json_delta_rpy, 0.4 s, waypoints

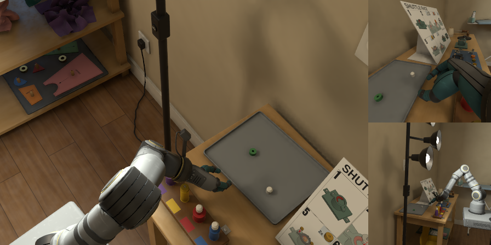R 500 -27 91, 73 -3 -68, -5 -100 -1, 17, tips 13 18 104, 13 60 105, 6 36 62. Base. Camera 33 -413 1214, 37 43 -83, 76 -66 0

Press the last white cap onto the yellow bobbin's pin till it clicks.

{"arm": {"position": {"x": 65.8, "y": -83.6, "z": -39.6}, "rotation": {"roll": -0.1, "pitch": -1.0, "yaw": -3.7}, "thumb": {"thumb_x": 0.2, "thumb_y": 0.1, "thumb_z": 0.0}, "index": {"index_x": 0.0, "index_y": -0.3, "index_z": 0.0}, "middle": {"middle_x": 0.0, "middle_y": 0.5, "middle_z": -0.6}}, "base": {"forward": 0.0, "left": -0.1, "turn_left": 0.0}}
